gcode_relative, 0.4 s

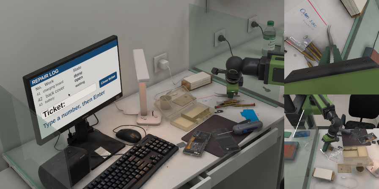R 194 -557 24, -40 -37 -84, -63 -55 55, 12. Camera 1571 524 1010, -54 -68 -49, -76 65 -5

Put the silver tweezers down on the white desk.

G91 G1 X0.1 Y0.2 Z1.1 A0.0 B0.3 C0.1 S12.4
